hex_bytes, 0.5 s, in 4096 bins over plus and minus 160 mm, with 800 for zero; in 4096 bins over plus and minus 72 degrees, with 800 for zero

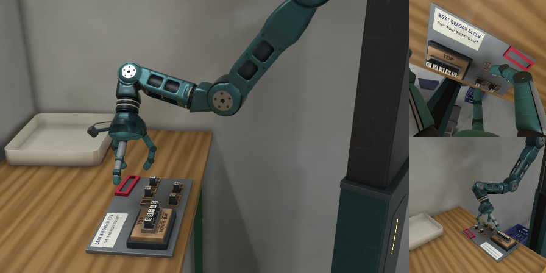R -201 630 1214, 4 100 -3, 19 2 98, 109, tips 0 -115 131, 31 18 153, -32 19 153. Base. Camera 780, 0 41 91, 100 1 0

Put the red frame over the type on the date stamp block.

A81C4E7D07F4835835429800800800800800800800800800800800800
